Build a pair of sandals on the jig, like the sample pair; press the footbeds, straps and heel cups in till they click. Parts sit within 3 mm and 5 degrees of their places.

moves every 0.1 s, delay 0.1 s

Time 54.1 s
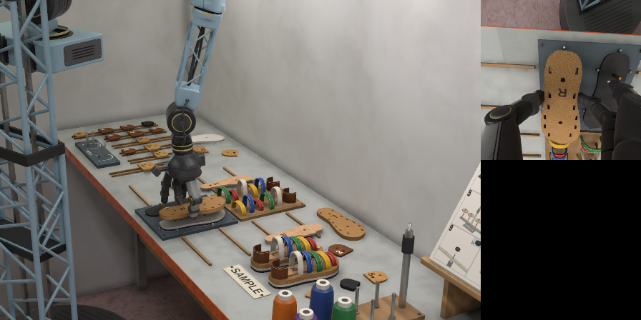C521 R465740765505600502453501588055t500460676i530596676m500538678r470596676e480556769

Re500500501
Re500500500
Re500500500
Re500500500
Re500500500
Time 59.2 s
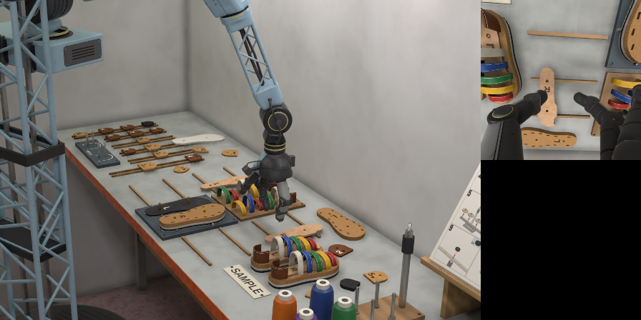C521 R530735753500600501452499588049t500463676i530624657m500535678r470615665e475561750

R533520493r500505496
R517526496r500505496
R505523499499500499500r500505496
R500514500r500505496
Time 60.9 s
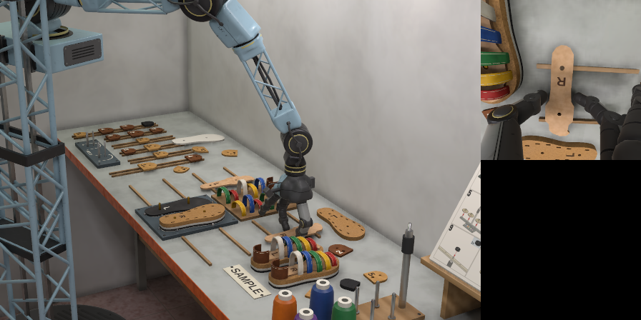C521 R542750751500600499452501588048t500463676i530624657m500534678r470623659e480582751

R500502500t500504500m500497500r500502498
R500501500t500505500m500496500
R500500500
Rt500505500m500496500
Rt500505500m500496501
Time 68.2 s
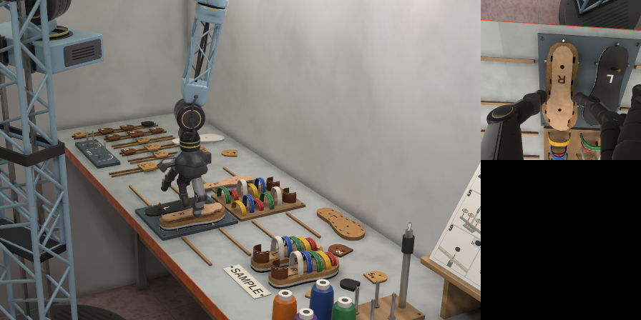C521 R468739767500600500452500588051t500462676i530624657m500536678r470621660e480555774

hold
Rr500503497
hold
Rt500502500m500498500r500505495
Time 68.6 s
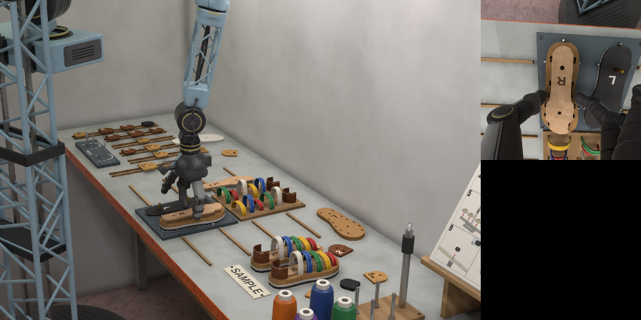C521 R468741767500600500452500588051t500462676i530624657m500536678r470619662e481556774

Rt500505500m500495500
Rt500506500
Rt500506500m500495500
Rt500506500m500495500
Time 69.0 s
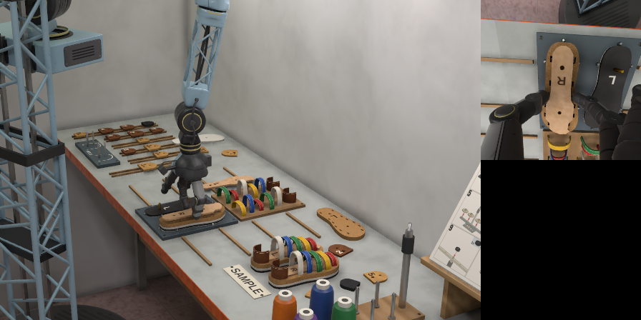C521 R468741767500600500452500588041t500467676i530624657m500531678r470619662e481556774

Rt500506500m500495500
Rt500502500m500499500
Rt500503499i500499501m500496499r500505496
Rt500505498i500494505m500491497r500502498
Rt500508497i500493506m500487496r500497502
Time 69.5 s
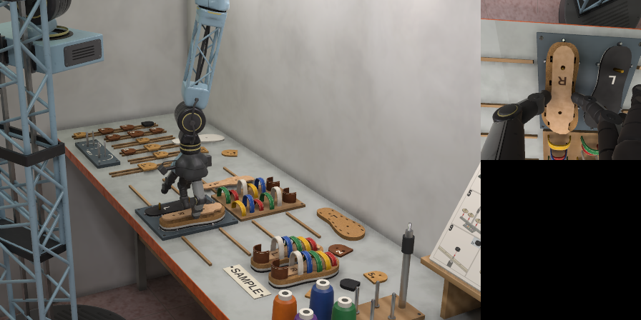C521 R468741767500600500452500588037t500470676i530624657m500530678r470619662e481556774

Rt500506498i500492506m500490497r500493505
Rt500505499i500492506m500493499
Ri500492506r500502499
Ri500492505
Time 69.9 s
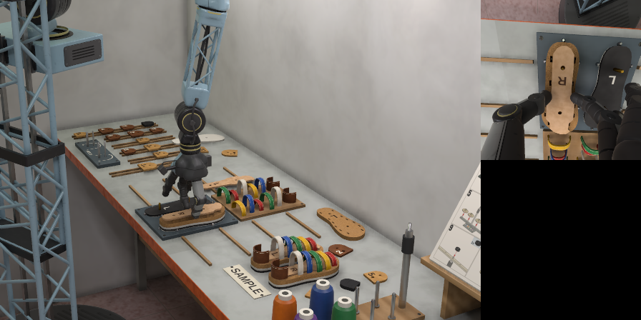C521 R468741767500600500452500588034t500471676i530615664m500528678r470609669e481556774

hold
hold
R500501501
R502501502
R503500502
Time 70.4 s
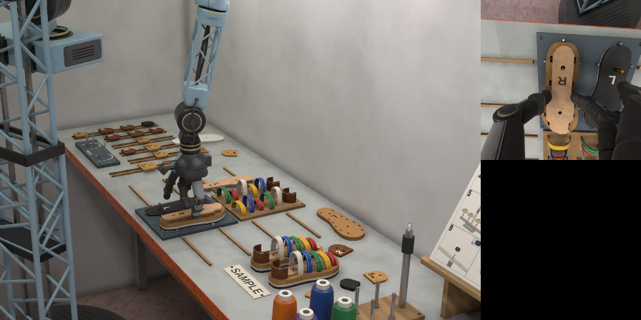C521 R468741767500600500452500588035t500471676i530607669m500528678r470612667e481556774

hold
R500500500t500505499m500494499r500503498
Rm500494498
Rt500505499i500499501m500493498r500501499
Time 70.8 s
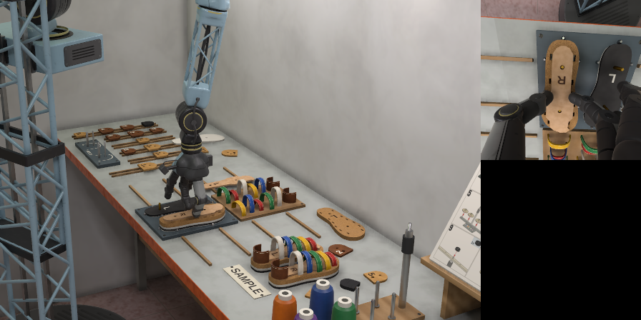C521 R469741768500600500452500588027t500474675i530607669m500524677r470613667e481556774

Rt500505499i500496503m500492498r500498501
Rt500505499i500494504m500491498r500497502
Rt500505499i500492504r500493504
Rt500502499i500497501m500493498r500496503
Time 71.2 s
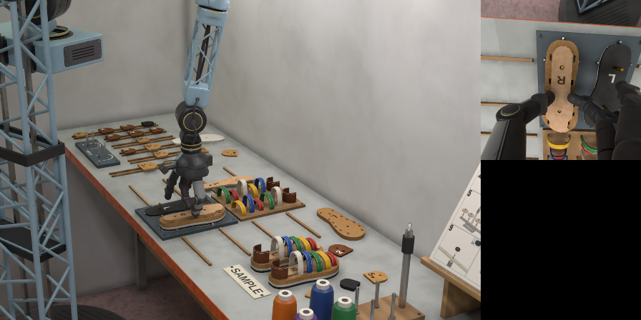C521 R469740768500600500452500588022t500477675i530604672m500522677r470612667e481556774

Rt500494500i500509494m500502499r500505497
Rt500486502i500516490m500511501r500514490
Rt500483502i500521486m500515501r500514488
R500500500t500484501i500516488r500508493
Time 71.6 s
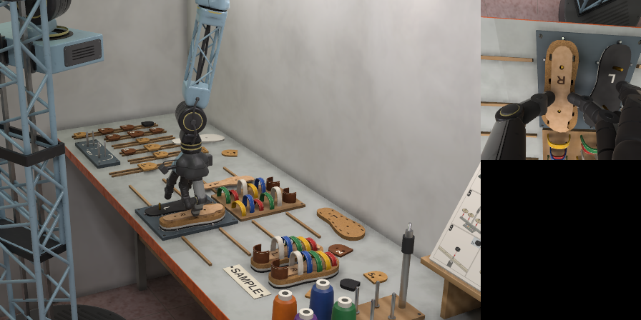C521 R469741768500600500452500588027t500475674i530609668m500525677r470615665e481556775

Rt500492500r500505496
R499496500m500502500
R499493500
R500491500
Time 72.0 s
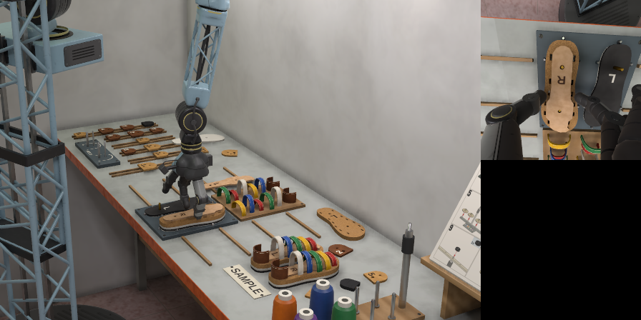C521 R469740768500600500452500588052t500461676i530624657m500536678r470625657e481556774

hold
R500498500
hold
hold
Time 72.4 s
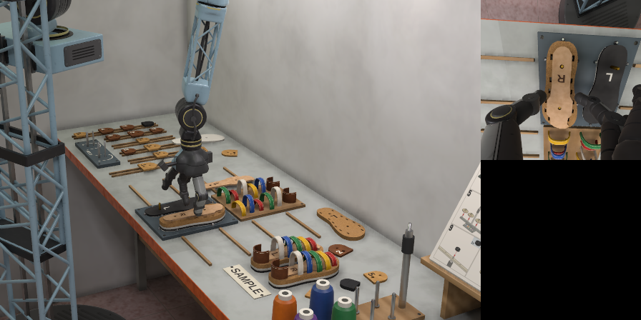C521 R469738768500600500452500588052t500461676i530625657m500536678r470625657e480553774

Rt500503500m500497500
Rt500507500m500494500
Rt500510500m500490500
R499500499t500511500m500489500
R499501499t500512500m500489500
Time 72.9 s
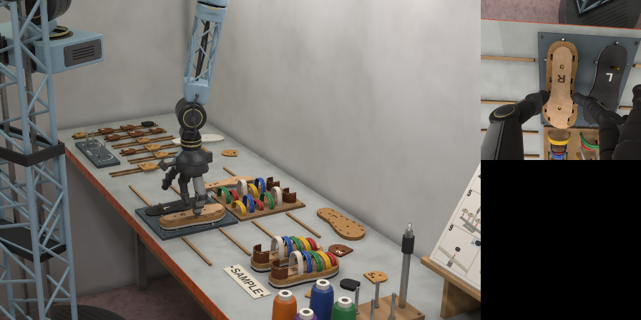C521 R469738768500600500452500588038t500468676i530625657m500529678r470625657e480553774

Rt500512500m500489500
Rt500502499i500500501m500497499
R499500500t500510496i500497503m500484494r500497502
Rt500502500i500500501m500498500r500500499
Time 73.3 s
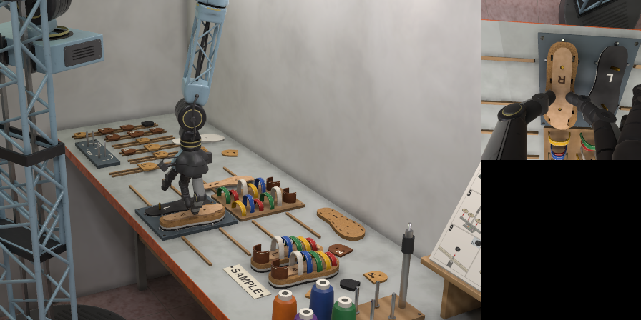C521 R468738768500600500452500588018t500478675i530625657m500519677r470624657e480554774

R499501499t500502501m500499502r500501499
Rt500500502m500503503
R499501499t500501500m500498500
Rt500512496i500498501m500481492r500495505
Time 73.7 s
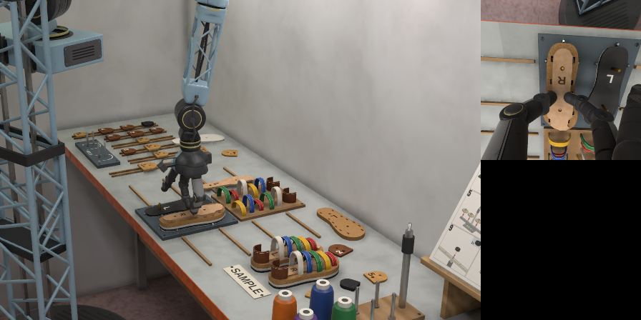C521 R468739767500600500452500588011t500481675i530623658m500515678r470625657e480554774

R499501500t500500501i500502498m500500501r500500501
R500504500t500502500i500502498m500498500
R500508500t500497502i500503497m500508503
R500511500i500505496
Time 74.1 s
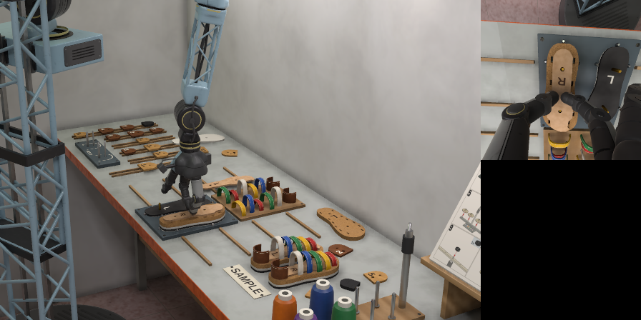C521 R468740767500600500452500588002t500484675i530621660m500510677r470623658e480555774

R499514501r500502498
R499517501m500504501
R499520501t500496503m500504502
R499521501t500499501i500501499m500498500r500501499
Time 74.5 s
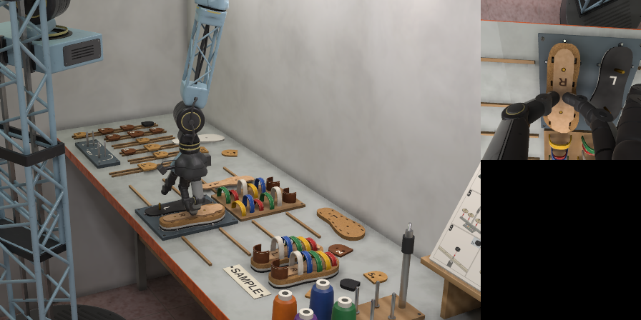C521 R468740767501600499452501588004t500486673i530623658m500513676r470623659e481556775

Rt500506499i500498502m500487496r500498501
Rt500514495i500495504m500474489r500495504
Rt500521491i500492506m500465481r500493505
Rt500518493i500492507m500471483r500494504
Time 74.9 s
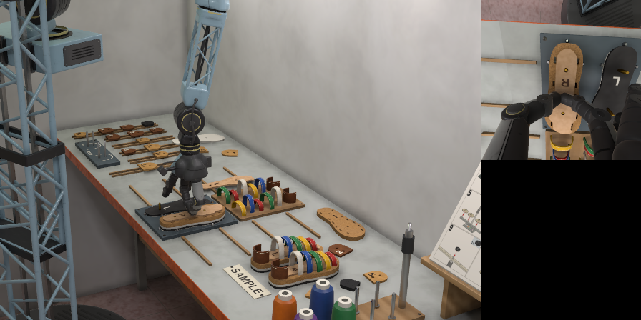C521 R468741766502600498453502588000t500489670i530619662m500507673r470616665e482557776

R497514505t500516494i500492506m500473485r500496503
R497508505i500492505m500474486r500499501
R497502505t500515495i500492505m500475486
R497495504i500492505m500476487r500501499
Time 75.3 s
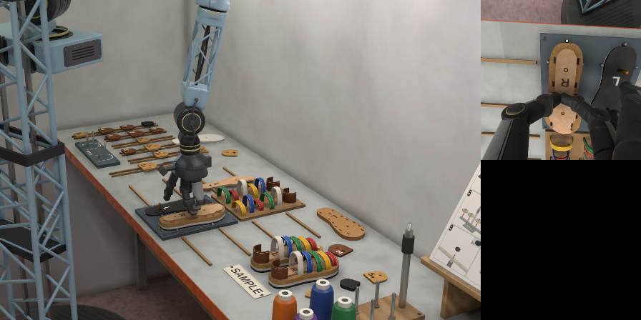C521 R468741766501600498453502588000t500489671i530609669m500505674r470608670e482557777

R498491503t500513495i500492505m500479488
R500489500t500493504i500519486m500509504r500516487
R499493499
R500497499t500494503r500511491
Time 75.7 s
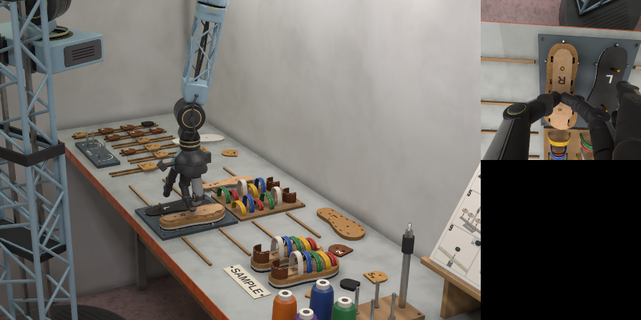C521 R468738767500600500452500588000t500487673i530613667m500509676r470616664e480554775

Rr500505495
hold
Ri500501499
hold
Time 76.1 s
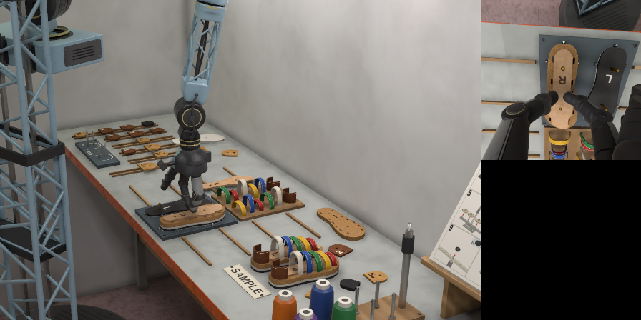C521 R468737767500600500452500588008t500483675i530624657m500515678r470624657e480553774

hold
R500500501
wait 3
Rt500496502m500504501
Rt500479507m500522506
Rt500456508m500549506
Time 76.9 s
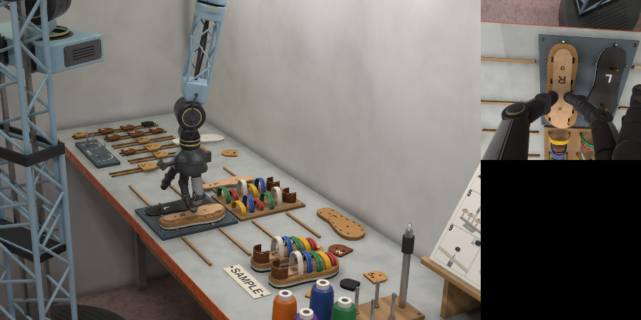C521 R468737767500600500452500588010t500482676i530625657m500515678r470624657e480553774

Rt500437501m500562500
Rt500442494m500553494
Rt500462492m500531493
hold
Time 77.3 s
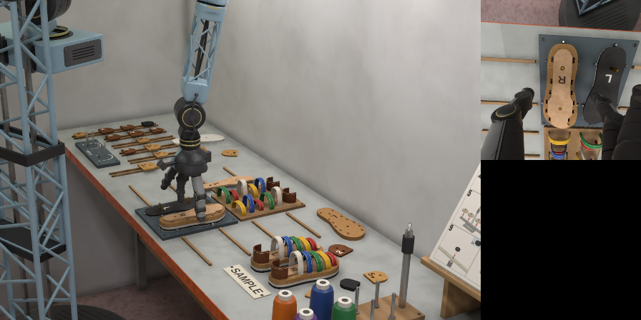C521 R468737767500600500452500588128t500426682i530625657m500577682r470624657e480553774

hold
Rt500497498
R499495505t500502499m500497500
R499484514t500506499m500494500
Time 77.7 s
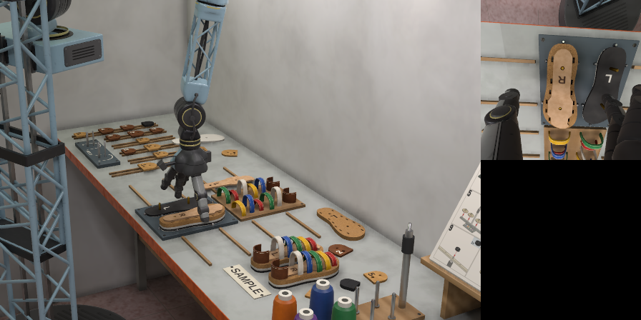C521 R468737767500600500452500588152t500409677i530625657m500590678r470624657e480553774

R499480529t500508499m500491499
R498484544t500509499m500490499
R497493555t500510499m500490499
R498498558t500508500m500490500
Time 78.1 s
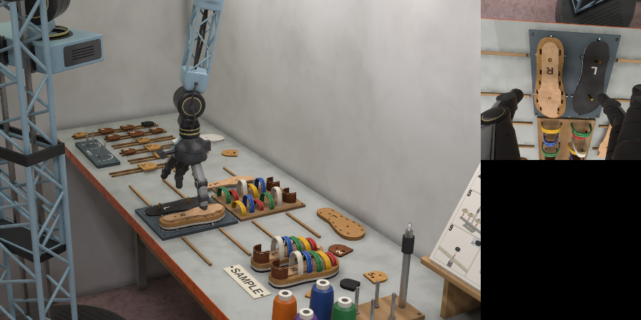C521 R467731780500600500452500588136t500419676i530625657m500578678r470624657e479546790

R498501558t500507500m500490500
R498502558t500506500m500490500
R498502558t500507500m500489500
R498502558500501500500t500507500m500489500
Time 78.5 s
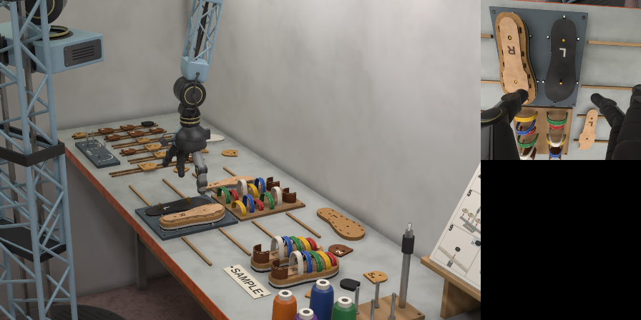C521 R466731801500600500453500588117t500426676i530625657m500567678r470624657e479546808

R497502557t500508500m500489500
R497502558t500508500m500489500
R498502557t500509500m500488498
R498501558t500509500m500495500
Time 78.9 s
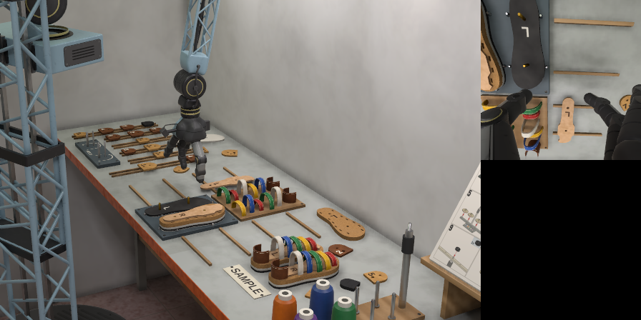C521 R465732827500600500454500589093t500436676i530625657m500551678r470624657e473547836

R498501558t500509500m500495498
R497502558t500509500m500497498
R498502557t500509500
R498502557t500509496
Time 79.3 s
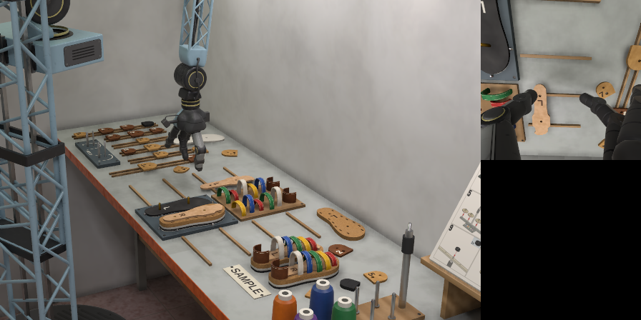C521 R464732847500600500453500588077t500444676i530625657m500545676r470624656e466547850

R498501557500500500500t500505499i500498502m500490498r500499501
R498502558t500500501i500500499m500501500r500500501
R498502558t500501498m500502500
R498502557i500501499
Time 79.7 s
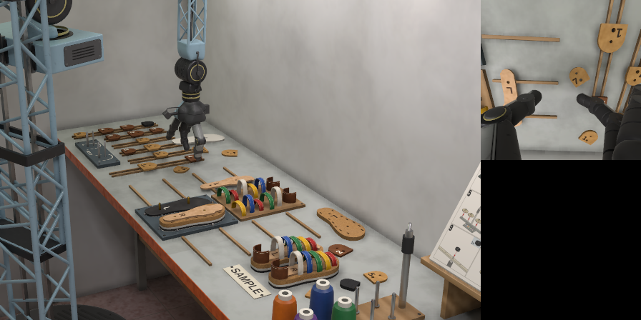C521 R462733874500600500454500589067t500451675i530623659m500541674r470625657e454548870

R498501557t500502497i500503497
R498501557501501500500t500501499i500503497e473506532
R498502558i500504496e473508531
R498502558i500503497
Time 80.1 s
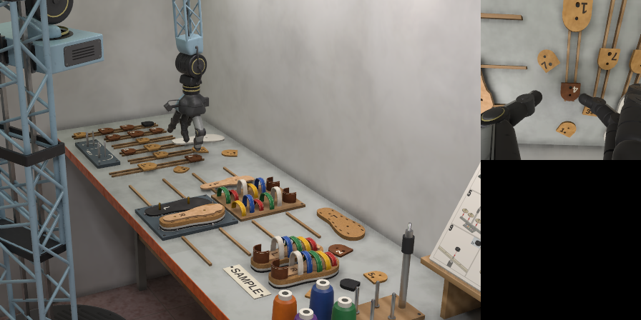C521 R461734894500600500454500589067t500453673i530621660m500544675r470624657e446550880

R498502558500500500500
R498502557
R498502557i500503497
R498502557
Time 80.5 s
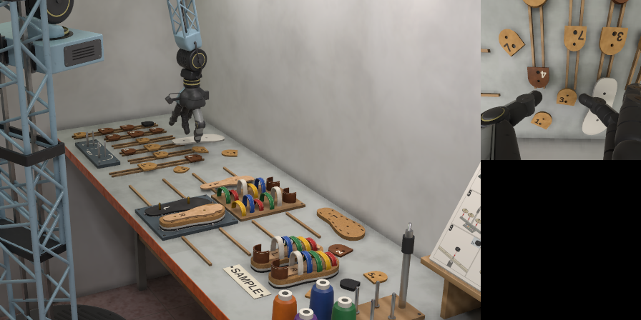C521 R460735917500600500455500589067t500453673i530620661m500544675r470624657e435555891

R499505557i500503497
R499510556i500503497
R498516545i500506494
R499521530
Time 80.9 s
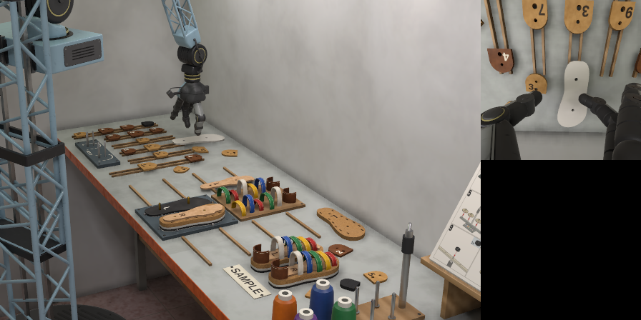C521 R459737940500600500455500589067t500453673i530618663m500544675r470624657e425564900

R500519514
R501512505
hold
hold
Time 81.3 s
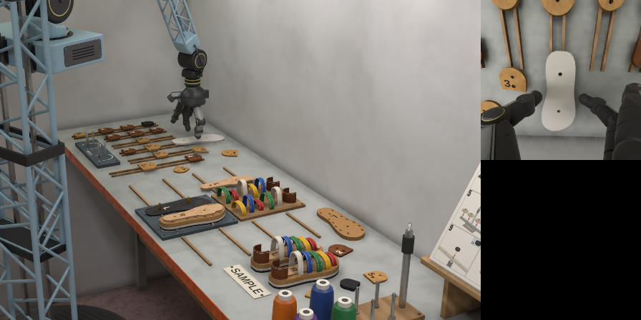C521 R458744949500600500455500589067t500453673i530619662m500544675r470624657e423573904

hold
hold
R499506499498500499500
R498512498496499498500
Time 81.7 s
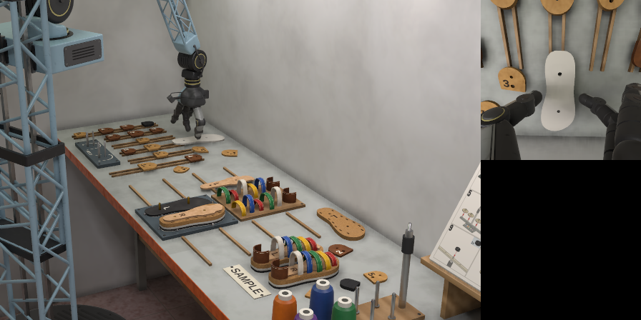C521 R458744948500600499455501589067t500453673i530619662m500544675r470624657e423574904

R498516499
R500514499
R501508499
R500503499
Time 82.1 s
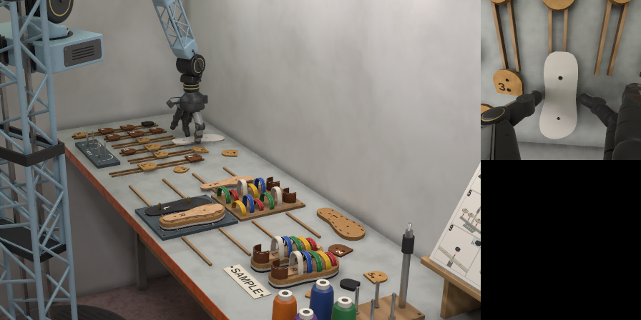C521 R458750948502600497454504589067t500453673i530619662m500544675r470624657e420579906

hold
hold
hold
R500503500t500504495m500497495
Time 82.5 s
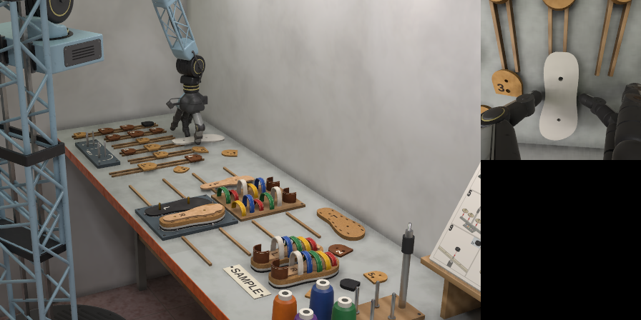C521 R458750948502600497454504589067t500453673i530619662m500544675r470624657e420579906

R500506500t500505492m500495492
R500508500t500505492m500496492
R500506500t500504494m500496493
R500504500t500503499m500498500
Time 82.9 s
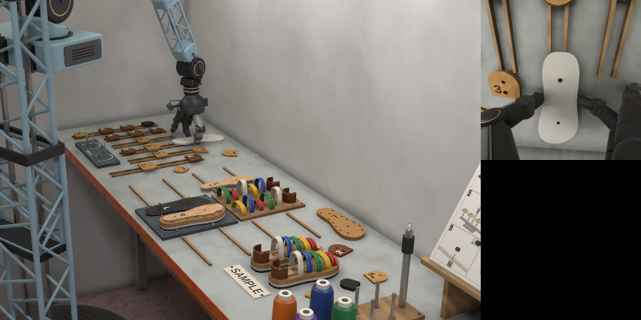C521 R458752948502600497454504589057t500459665i530619662m500539666r470624657e421582906

R500504500t500503504i500503497m500492501r500498502
R500504500t500507504i500499501m500485499r500494505
Rt500509502i500496503m500483497r500491508
Rt500510499i500494504m500483493r500492507
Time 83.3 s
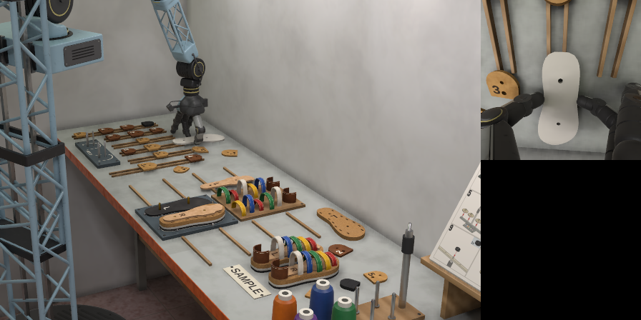C521 R458752948502600497454504589056t500459667i530617664m500538667r470620661e421582907

R500504499t500511496i500494504r500492506
Ri500492505r500492505
Ri500492505m500485495r500495504
hold
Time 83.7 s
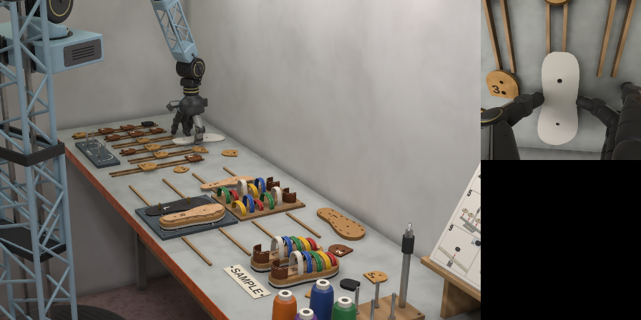C521 R458752949502600497454504589055t500458667i530611668m500536665r470611668e420582907

Rt500512496i500492505r500497502
hold
hold
R500503498i500492505
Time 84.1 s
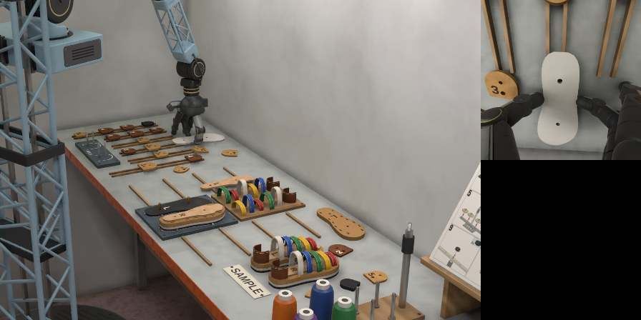C521 R458753949501600498454503589055t500458666i530609669m500537665r470611668e421582906

R500501498
R500500498
R500498498
R500495498m500486496r500496502
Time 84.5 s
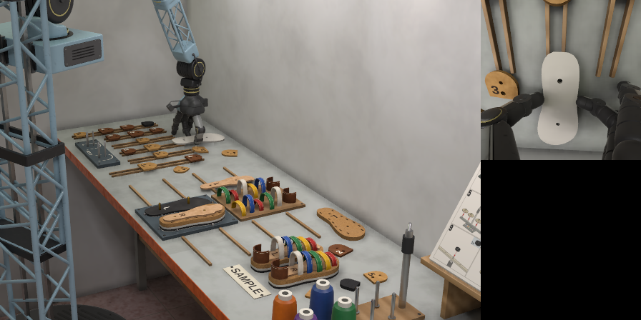C521 R458752948501600498454502589055t500458666i530607671m500537665r470609669e422581906

R500491499
R500484500i500496502r500496502e492486502
R500477499i500497501r500494503e492479501
R500471494
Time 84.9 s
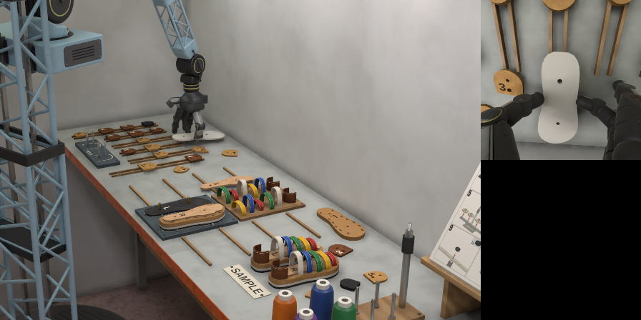C521 R458746948502600497454503589055t500458666i530600674m500537665r470604672e420576906

R500468486i500497501r500495503
R498474469i500496502r500495502
R497482454
R496491444
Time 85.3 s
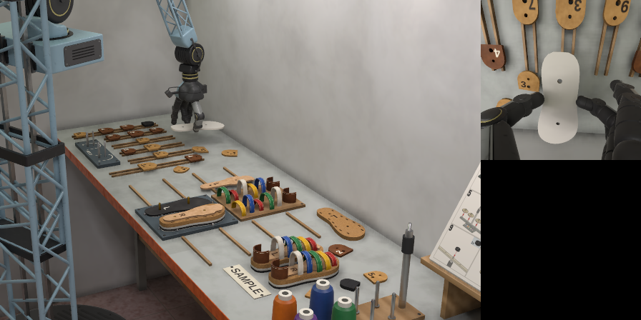C521 R457737940502600497454504589055t500458666i530597675m500537665r470598675e420565904

R497495442i500498501m500486497r500498501
R496498441
R496499441
R496499442
